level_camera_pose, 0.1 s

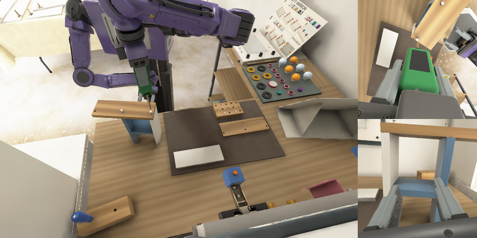R -177 651 529, -2 -11 -99, -97 -25 5, 50. L -120 356 402, 0 100 0, -34 0 94, 46. Base. Camera 799, -1 83 56, 100 2 0
R456663382498489401403475505050 L470589350500600500466500594046 B500500500

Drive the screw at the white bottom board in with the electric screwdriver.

R445675379493498400400495507050 L470589350500600500466500594036
